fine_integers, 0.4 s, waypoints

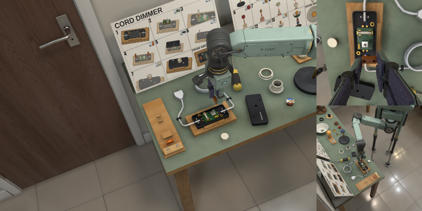R 617 -246 117, 1 0 -100, 69 -72 0, 25. Base. Camera 437 365 966, 35 -48 -80, -91 -40 -15
61738,-24638,11698,29140,11654,82,2512,0,0,0

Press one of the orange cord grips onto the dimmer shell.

59262,-25634,7794,29173,11679,11,1418,-12,-27,-2
